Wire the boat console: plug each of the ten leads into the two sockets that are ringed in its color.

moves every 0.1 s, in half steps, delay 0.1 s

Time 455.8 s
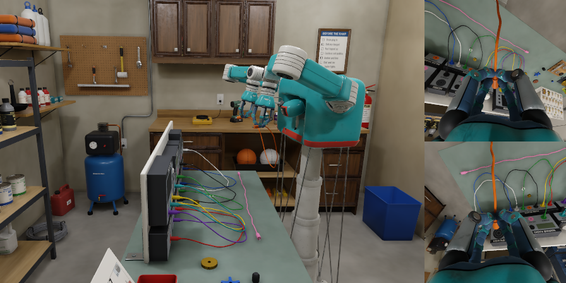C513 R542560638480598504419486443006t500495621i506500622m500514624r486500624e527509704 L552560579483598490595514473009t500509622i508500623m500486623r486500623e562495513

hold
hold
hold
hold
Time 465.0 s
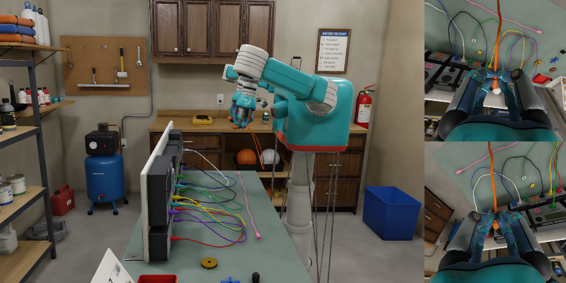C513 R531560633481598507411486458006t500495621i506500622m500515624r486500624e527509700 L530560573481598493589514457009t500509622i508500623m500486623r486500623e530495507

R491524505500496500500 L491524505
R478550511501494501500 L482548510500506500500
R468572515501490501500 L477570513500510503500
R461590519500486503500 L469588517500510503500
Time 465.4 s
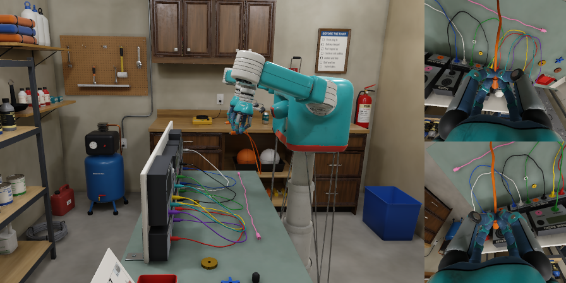C513 R527568635480598507412486454006t500495621i506500622m500515624r486500624e527513702 L527568575481598493588514454009t500509622i508500623m500486623r486500623e528499508

R458602522500484503500 L466600519500512503500
R456606523501484501500 L465604521500514503500t500488493i481500488m500521488r522500488
R455608524501486501500 L465604521501512501500t500486492i479500486m500524486r524500486e486568526
R455606524500486503500 L465602521501512501500t500485490i477500483m500526483r526500483
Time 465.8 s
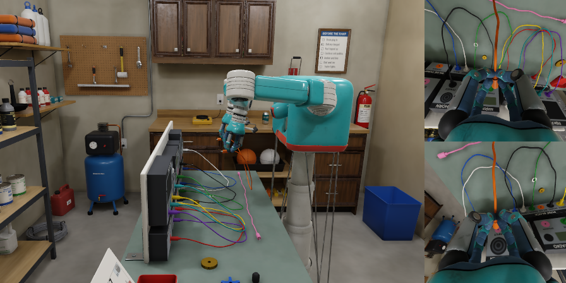C513 R517591639479598504418485444006t500495621i506500622m500515624r486500624e529527707 L519591579479598495583515446009t500509622i508500623m500486624r486500624e523514513

R457606524500484503500 L465604521500514503500t500484489i476500482m500527482r527500482
R457606524500484503500e512550505 L465604521501512504500
R455606521500484503500e509546498 L462602520501512504500i476500483
R451596520501486501500 L456592517500512503500
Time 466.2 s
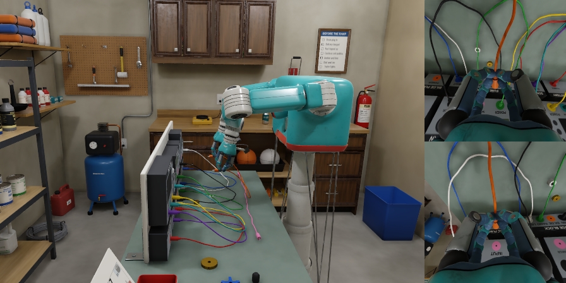C513 R507616644477597502426483435006t500495621i506500622m500515624r486500624e532539710 L511615583477597497577517439009t500508622i508500622m500486624r486500624e521530519

R447584518501488501500 L450578513501510501500
R437566510500490503500 L437558508501508501500
R427550506500492503500 L429544504500506503500e504526523
R429538501500494500500 L432536502501504501500e503520527
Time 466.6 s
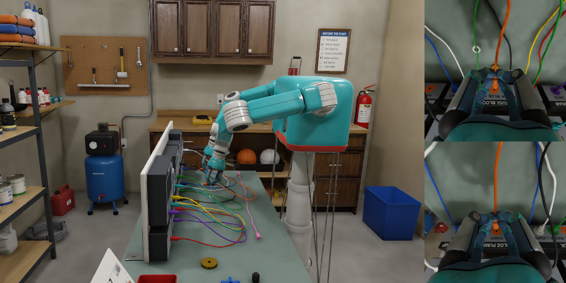C513 R493634647476597500432483429006t500495621i506500622m500515624r486500624e533549707 L498631586476597499572517433009t500508622i508500622m500486624r486500624e522542524

R436532500500496500500 L439532498t500487491i479500486m500524485r524500485
R453532499 L455532497500502500500t500488493i482500488m500521487r522500487
R469532498 L473532500t500489493i483500489m500520488r520500488
R484524500 L486522502
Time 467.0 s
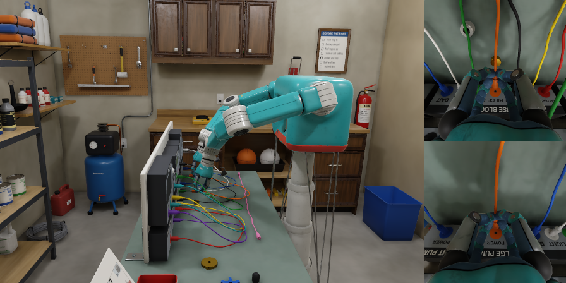C513 R480642646476597499434483427006t500495621i506500622m500515624r486500624e531553698 L486639585476597499571517432009t500509622i508500622m500486624r486500624e523547530

R494514500 L494512500
R497504500 L497504500
R500498500
hold
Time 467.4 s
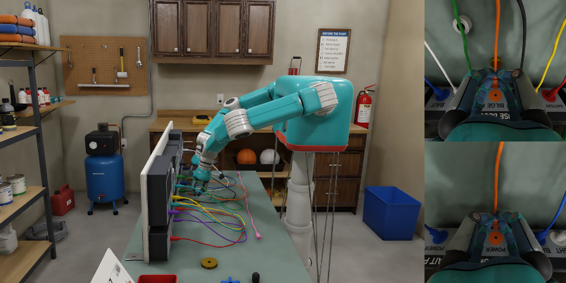C513 R478645646475597499434483427006t500495621i506500622m500515624r486500624e531556695 L484643585475597499571517432009t500509622i508500622m500486624r486500624e524550532

hold
hold
hold
hold
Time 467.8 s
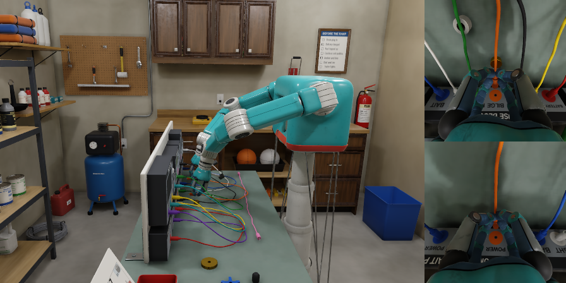C513 R479645646475597499434483427006t500495621i506500622m500515624r486500624e531556695 L484643585475597499571517432009t500509622i508500622m500486624r486500624e524550532

hold
hold
hold
hold
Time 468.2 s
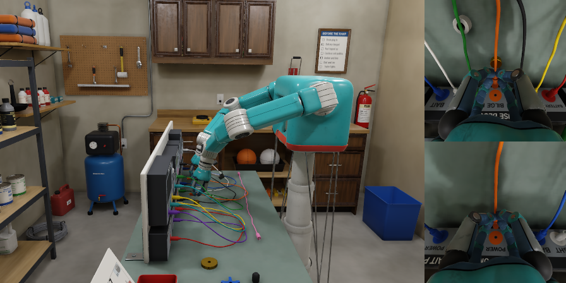C513 R478645646475597499434483427006t500495621i506500622m500515624r486500624e531556695 L484643585475597499571517432009t500509622i508500622m500486624r486500624e524550532

L501498501
hold
hold
hold
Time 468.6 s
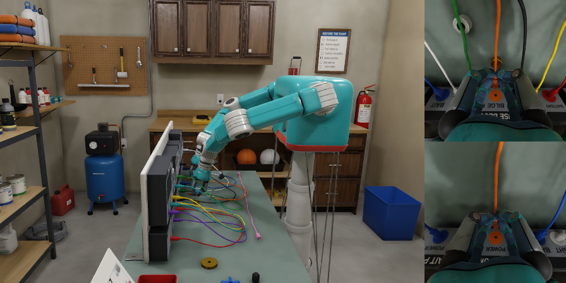C513 R478645646475597499434483427006t500495621i506500622m500515624r486500624e531556695 L484643586475597499571517432009t500509622i508500622m500486624r486500624e524550532

hold
hold
hold
hold
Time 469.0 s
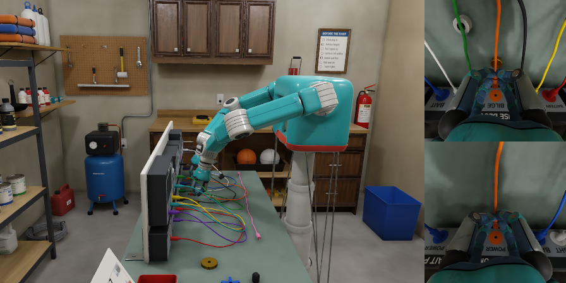C513 R478645646475597499434483427006t500495621i506500622m500515624r486500624e531556695 L484643586475597499571517432009t500509622i508500622m500486624r486500624e524550532

hold
hold
hold
Rm500472481
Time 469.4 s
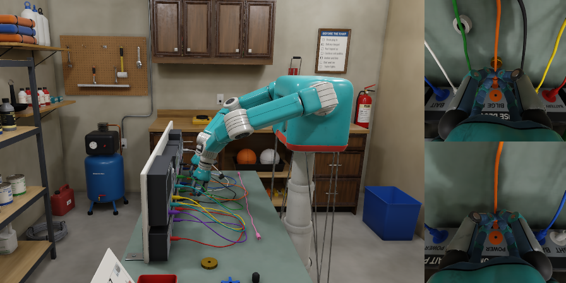C513 R478645646475597499434483427006t500495621i506500622m500515624r486500624e531556695 L484643586475597499571517432009t500509622i508500622m500486624r486500624e524550532

hold
hold
hold
hold
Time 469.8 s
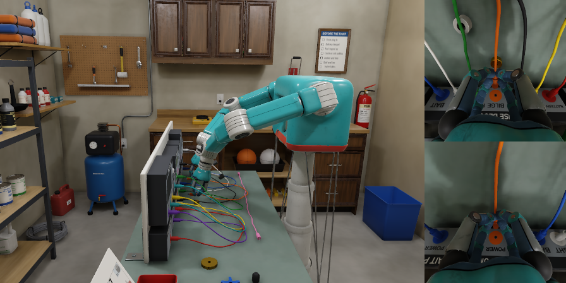C513 R478645646475597499434483427006t500495621i506500622m500515624r486500624e531556695 L484643585475597499571517432009t500509622i508500622m500486624r486500624e524550532

hold
hold
hold
hold
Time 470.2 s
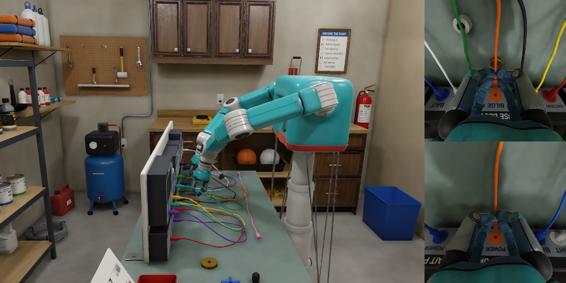C513 R478645646475597499434483427006t500496621i506500622m500515624r486500624e531556695 L484643585475597499571517432009t500509622i508500622m500486624r486500624e524550532

hold
hold
hold
hold
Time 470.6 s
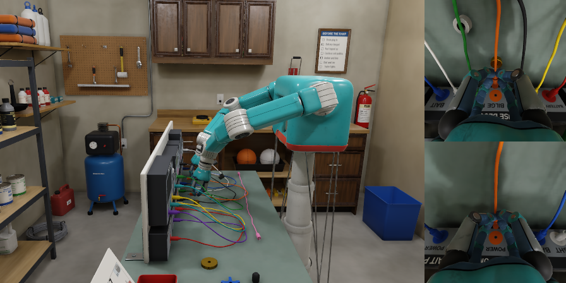C513 R478645646475597499434483427006t500496621i506500622m500515624r486500624e531556695 L484643585475597499571517432009t500509622i508500622m500486624r486500624e524550532

hold
hold
hold
hold
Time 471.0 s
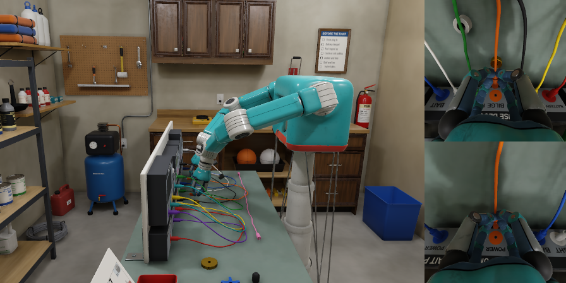C513 R478645646475597499434483427006t500496621i506500622m500515624r486500624e531556695 L484643585475597499571517432009t500509622i508500622m500486624r486500624e524550532

hold
hold
hold
hold
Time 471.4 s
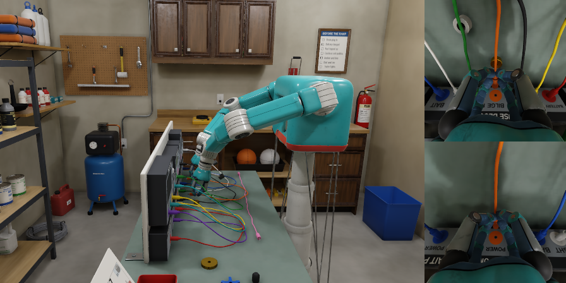C513 R478645646475597499434483427006t500496621i506500622m500515624r486500624e531556695 L484643585475597499571517432009t500509622i508500622m500486624r486500624e524550532

hold
hold
hold
hold
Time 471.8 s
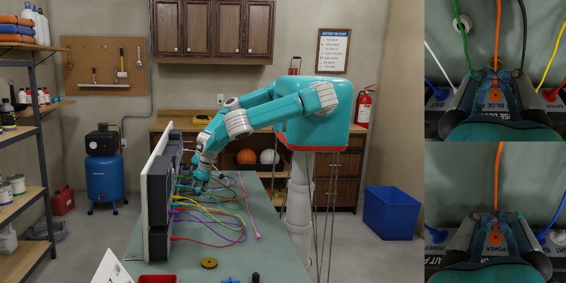C513 R478645646475597499434483427006t500496621i506500622m500515624r486500624e531556695 L484643585475597499571517432009t500509622i508500622m500486624r486500624e524550532

hold
hold
hold
hold
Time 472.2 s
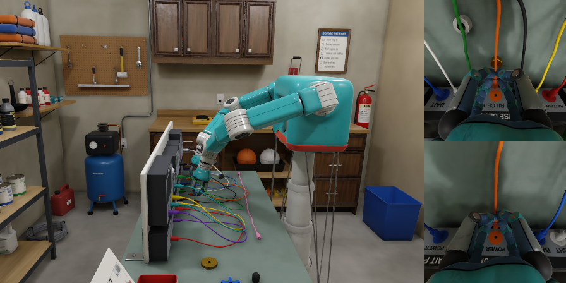C513 R478645646475597499434483427006t500496621i506500622m500515624r486500624e531556695 L484643585475597499571517432009t500509622i508500622m500486624r486500624e524550532

hold
hold
hold
hold
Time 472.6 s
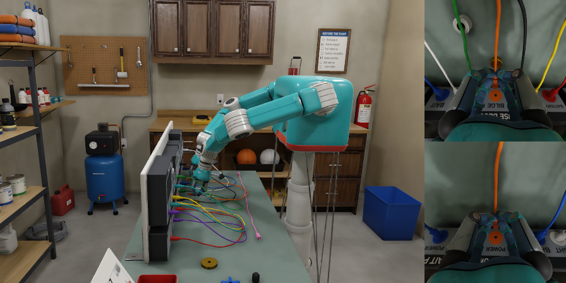C513 R478645646475597499434483427006t500496621i506500622m500515624r486500624e531556695 L484643585475597499571517432009t500509622i508500622m500486624r486500624e524550532

hold
hold
hold
hold
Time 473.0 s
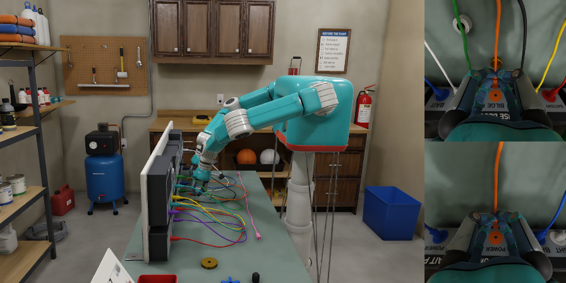C513 R478645646475597499434483427006t500496621i506500622m500515624r486500624e531556695 L484643585475597499571517432009t500509622i508500622m500486624r486500624e524550532

hold
hold
hold
hold
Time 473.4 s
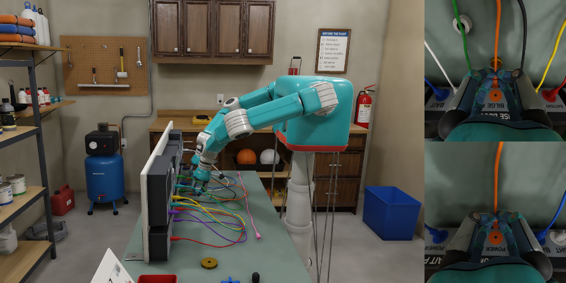C513 R478645646475597499434483427006t500496621i506500622m500515624r486500624e531556695 L484643585475597499571517432009t500509622i508500622m500486624r486500624e524550532

hold
hold
hold
hold
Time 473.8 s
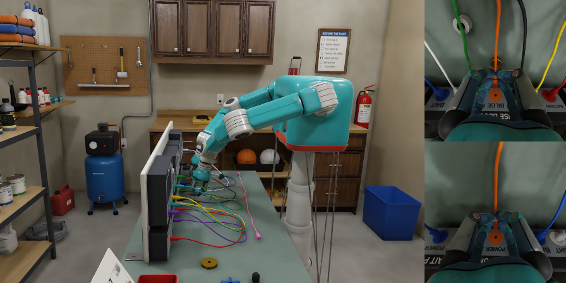C513 R478645646475597499434483427006t500496621i506500622m500515624r486500624e531556695 L484643585475597499571517432009t500509622i508500622m500486624r486500624e524550532

hold
hold
hold
hold
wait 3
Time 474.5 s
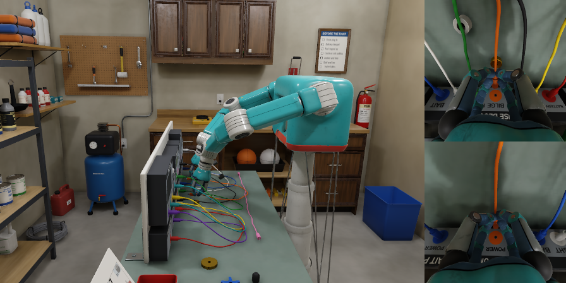C513 R478645646475597499434483427006t500496621i506500622m500515624r486500624e531556695 L484643585475597499571517432009t500509622i508500622m500486624r486500624e524550532

hold
hold
hold
hold
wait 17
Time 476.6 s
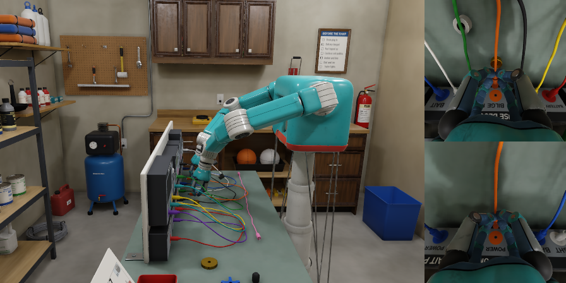C513 R478645646475597499434483427006t500496621i506500622m500515624r486500624e531556695 L484643585475597499571517432009t500509622i508500622m500486624r486500624e524550532

hold
hold
hold
hold
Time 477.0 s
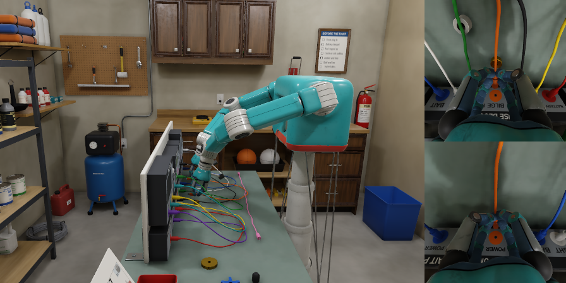C513 R478645646475597499434483427006t500496621i506500622m500515624r486500624e531556695 L484643585475597499571517432009t500509622i508500622m500486624r486500624e524550532

hold
hold
hold
hold
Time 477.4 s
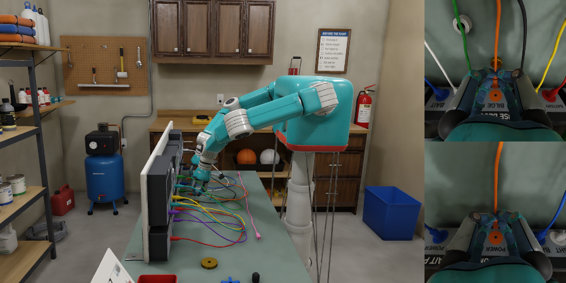C513 R478645646475597499434483427006t500496621i506500622m500515624r486500624e531556695 L484643585475597499571517432009t500509622i508500622m500486624r486500624e524550532

R500496500500500503500 L496496498
R497494500 L489496499
R494492500500502506500 L480496499
R489490499498504510500 L473496497
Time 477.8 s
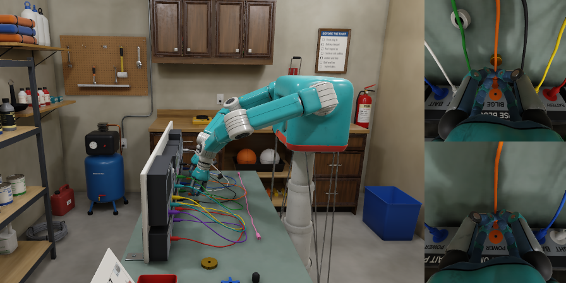C513 R478645646474596499434481427005t500496620i506500622m500515624r486500624e531556695 L482643585475597499571517432009t500509622i508500622m500486624r486500624e524550532

R489490499498502510500 L475498498501498499500
R489492499498502507500 L480500499
R489494499 L483500499500500500500
R490496498500500503500 L484500500
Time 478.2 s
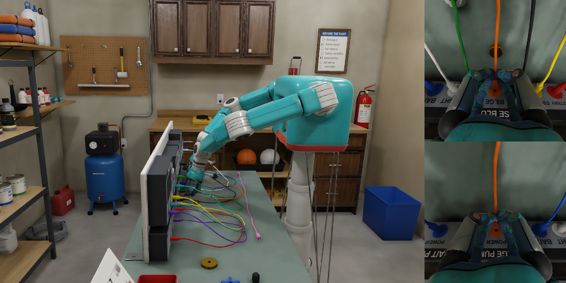C513 R475644646468595498433476429005t500496620i506500622m500515624r486500624e531556696 L476643585476597500572517433009t500509622i508500622m500486624r486500624e525552535

R490496498 L484500500
R489496499 L487500501
R486496499 L486498499
R482494500 L486496499
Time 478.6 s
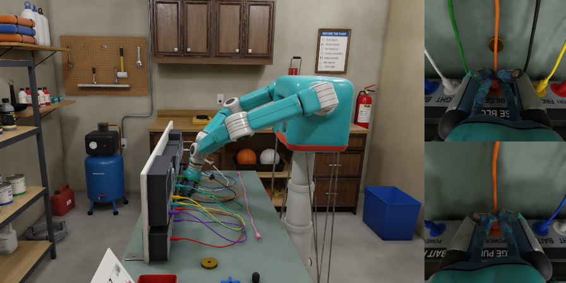C513 R473644646468595498434476429005t500496620i506500622m500515624r486500624e531556694 L473643585476597500572517432009t500509622i508500622m500486624r486500624e525554538

R476496500 L483498499
R475498498 L477496499t500488493i481500488m500521488r522500488
R473496500r527500482 L475494498t500486491i479500486m500524485r524500485
R470494500 L472496498t500484490i477500484m500526483r526500483
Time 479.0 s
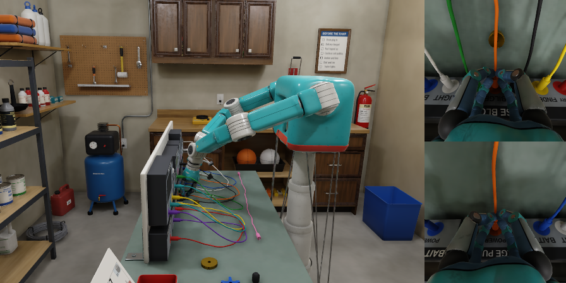C513 R471644646468595499434476429005t500496620i506500622m500515624r487500624e530557692 L471643585477597499572517432009t500509622i508500623m500486624r485500624e526555540

R472496498 L475496498i476500482m500527482r528500481
R472496498500500503500 L475496498i476500483r528500482
R470496500
hold
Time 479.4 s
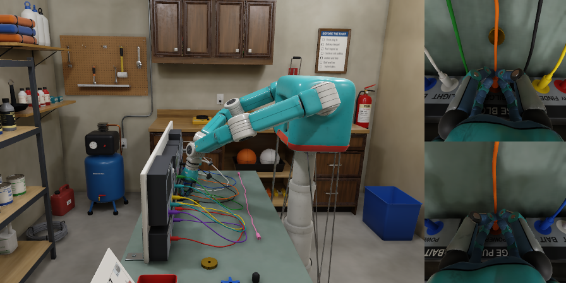C513 R471644646468595499433477429005t500496621i506500622m500514624r487500624e530557691 L470643585478597499572516432009t500509622i508500622m500486623r485500624e527556543

hold
R483496499 L486496499
R494496500e498490510 L496496501
R501498499 L501496501
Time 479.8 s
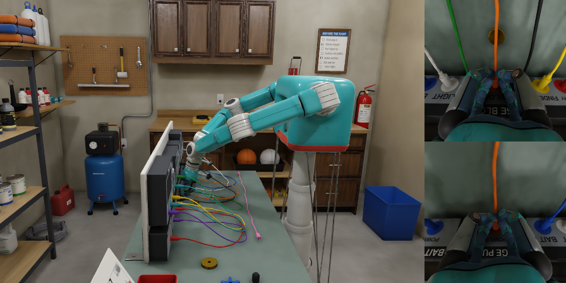C513 R471644646468595499433477429005t500496620i506500622m500514624r487500624e530557691 L470643585477597499572516432009t500509622i508500622m500486624r485500624e527555542

R506496500 L506496500
R506496500
hold
Rt500510494i480500486m500476485r524500485 Lt500489494i483500490m500520489r521500488
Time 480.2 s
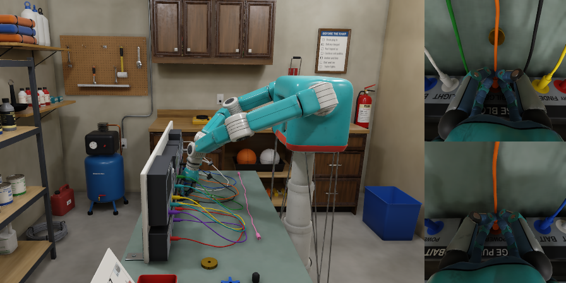C513 R471644646467594499434476429005t500496620i506500622m500514624r487500624e530556693 L470643585476597499572517432009t500508622i508500622m500486624r485500624e526554539

R506498500t500511492i478500484m500473483r526500483
Rt500512492i477500483m500472482r527500482 Li483500489
Lm500520488
L506496500
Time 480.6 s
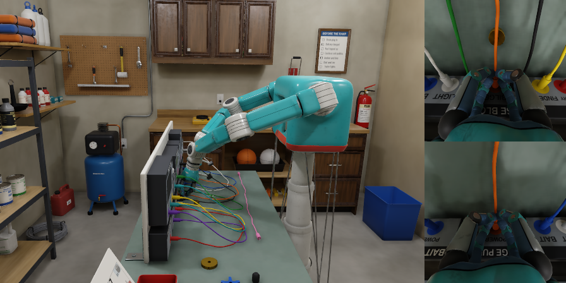C513 R471644646467594499434476429005t500496620i506500622m500514624r487500624e530556693 L470643585476597500572517432009t500509623i508500623m500486624r485500624e526554539

hold
Lt500488492i481500488m500522487r522500487
Lt500486491i479500486m500524485r525500485
Lt500485490i477500484m500526483r527500483
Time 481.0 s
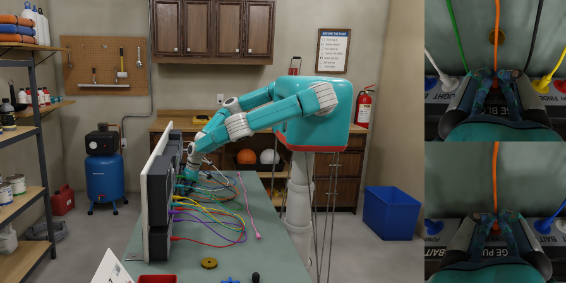C513 R471644646467594499434476429005t500496620i506500622m500514624r487500624e530556693 L470643585476597500572517432009t500508622i508500623m500486624r485500624e526554539

Lt500484490i476500483m500527482r528500482
Rt500510493i480500485m500475484r524500484 Lt500487491i479500485m500524484r525500484
R503498500t500499498i493500494m500487492r512500492 L504496502t500497496i492500493m500512492r513500491
Rt500487502i510500500m500502498r497500498 Lt500509500i509500500m500497498r498500498
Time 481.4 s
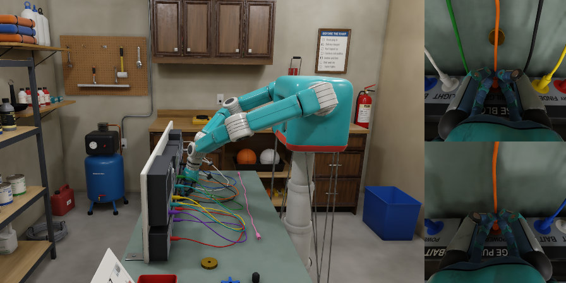C513 R471644646467594499434476429005t500496620i506500622m500514624r487500624e530556693 L470643585476597500572517432009t500508622i508500622m500486624r485500624e526554539

R503496500t500482503i516500501m500508499r491500499 Lt500514501i514500501m500492500r493500499
Rt500481504i518500502m500509500r490500500 Lt500515502i516500502m500491500r492500500
Rt500485502i517500502m500509500r490500500 L503494500t500509501i512500501m500492501r492500500
R503494500t500496501i506500501m500504501r496500501 L501494499t500503500i505500500m500497500r496500500
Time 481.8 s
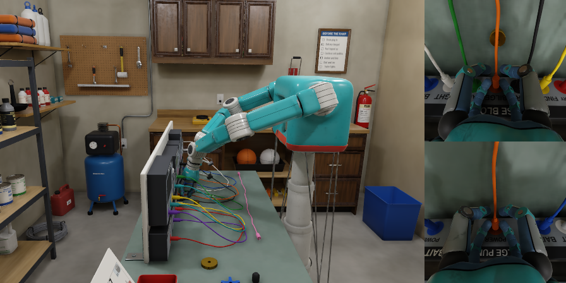C513 R471644646467594499434476429029t500478623i520500623m500521623r480500623e530556693 L471643585476597500572517432029t500522623i520500623m500479623r479500623e526554539

R503492500t500501500i501500500m500501500 L503492500t500499500i501500500r499500500
R504486502i498500500m500499500 L507484499i499500500e492482494
R508478501r501500500 L516474500500498500500
R521474500500504500500 L533462501500496500500
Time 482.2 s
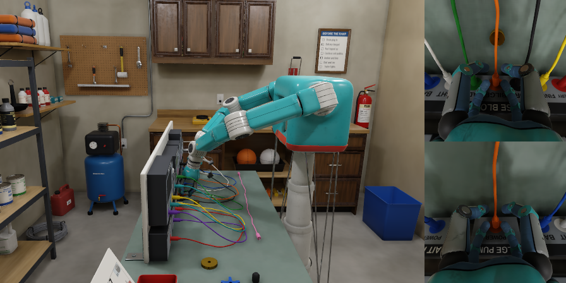C513 R472642646467594499434476429033t500477623i523500623m500523623r477500623e530555694 L472641585476597499572517433031t500522623i523500623m500477623r477500623e525552538

R537472499500510500500 L554454500500492500500
R557472501500516500500 L573450494500484500500
R575476506497522500500 L586450482499476499500
R584482514496530498500 L591458464500468497500
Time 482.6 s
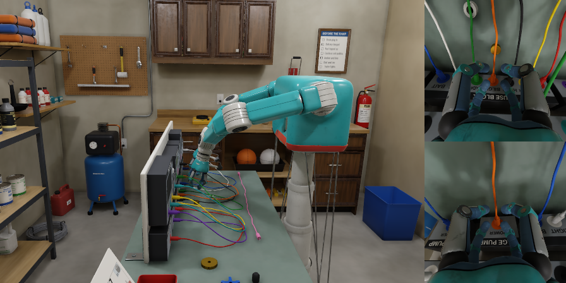C513 R482637646468595502427476436032t500477623i523500623m500523623r477500623e531552700 L484631584476597497578517440031t500522623i522500623m500477623r477500623e522544530

R582486521497538497500 L586468443501460499500e503470434
R575490530497542497500 L581476420501454499500e509476425
R567494539497546497500 L575482407501452499500e516482419
R564496545497548497500 L573486401500450497500e525492414
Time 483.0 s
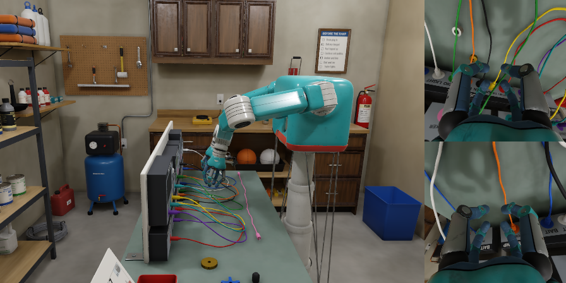C513 R499634652471595508411477460032t500477623i523500623m500523623r477500623e536553709 L503625570478597491593517467031t500522623i522500623m500477623r477500623e523537515

R562496546497550497500 L573488401500450497500e532496413
R562496546497550497500e530504537 L573490401501448499500e536496412
R562496546497548497500e530502537 L571494402501448499500e546496414
R562498546496550498500 L571498399501450499500e555496414
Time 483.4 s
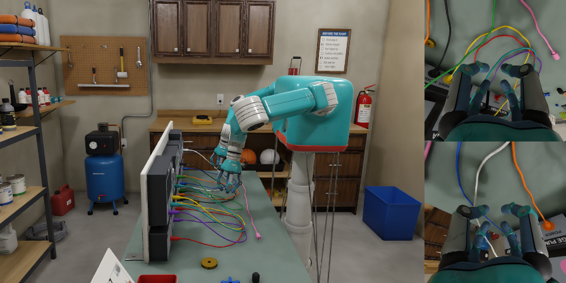C513 R512634663478596516402479496032t500477623i523500623m500523623r477500623e542555717 L519623548484598485598517504031t500522623i522500623m500477623r477500623e530535496

R561498548496550498500 L570504401501450499500e562494416
R561498548497548497500 L567510403500450497500
R560498546497548497500 L564518409500452497500
R558504545497548497500 L556528421500456500500
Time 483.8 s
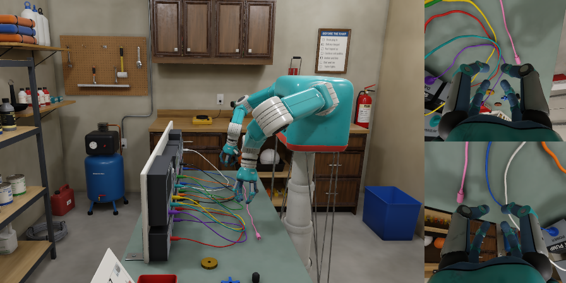C513 R526634673487597520407481533032t500477623i523500623m500523623r477500623e551556726 L534625526492598481590515541031t500522623i522500623m500477623r477500623e544534477

R555512544497548497500 L546540435500460500500
R549516540497542497500 L537548448501466499500
R542520532497536497500 L526548460501470499500
R533518525497528500500 L519538473500478500500
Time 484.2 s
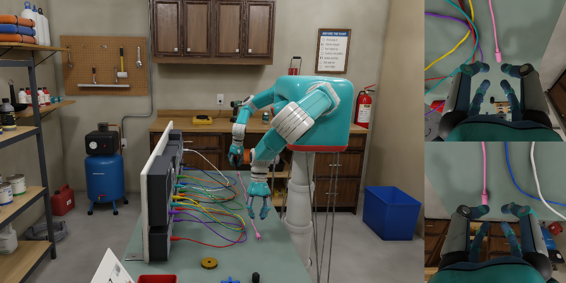C513 R537637683497598521423485563032t500477623i523500623m500523623r477500623e561557733 L544634513498598480574514565031t500522623i522500623m500477623r477500623e556537468

R520512517497518500500 L511524482500486500500e504508499
R511504509499510499500 L506512492500492500500e501504499
L503504497e500502500
R500498500
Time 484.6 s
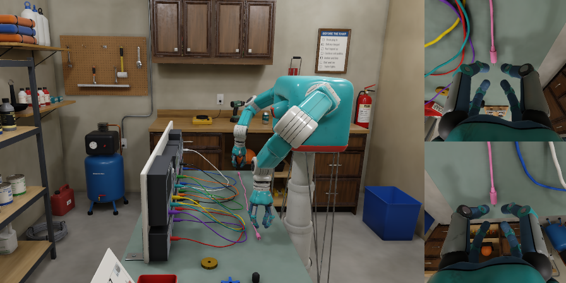C513 R541639686501598520432486572032t500477623i523500623m500523623r477500623e566557736 L546639509500598480567514572031t500522623i522500623m500477623r477500623e558540467

R501500499
hold
hold
hold
hold
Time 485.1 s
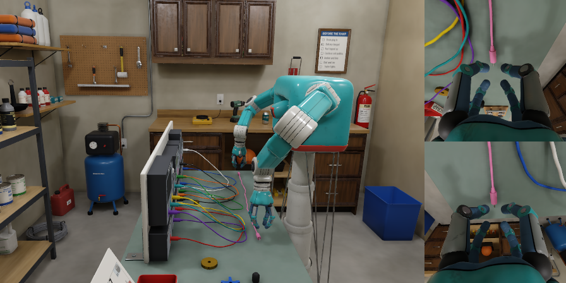C513 R541639686501598520432486572032t500477623i523500623m500523623r477500623e566557736 L546639509500598480568514572031t500522623i522500623m500477623r477500623e558539467

hold
L499498501
hold
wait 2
R502504493500498500500 L498506507500498500500
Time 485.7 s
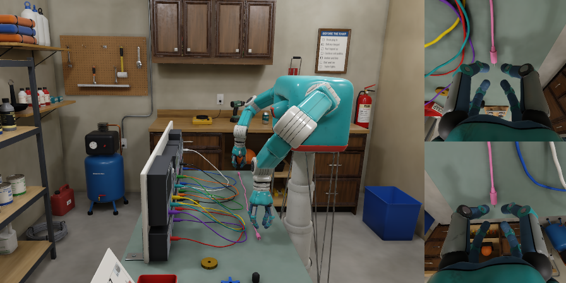C513 R541639686501598520432486572032t500477623i523500623m500523623r477500623e566557736 L546639509500598480568514572031t500522623i522500623m500477623r477500623e558540467

R504514483500496500500 L498514515500496500500
R504528475500494500500e487526479 L494528524500496500500
R505540472501492501500e486532475 L493540528500496500500
R504540478 L497542521501496499500
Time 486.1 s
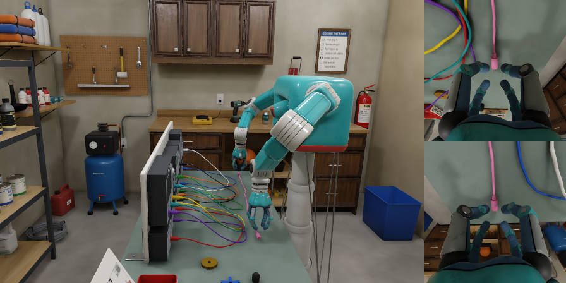C513 R542643682500598520430486570032t500477623i523500623m500523623r477500623e564561734 L545643512501598480566515574031t500522623i522500623m500477623r477500623e556544469

R503534489500498500500 L499534511
R502522496 L501520504
R503510500 L501510501
hold
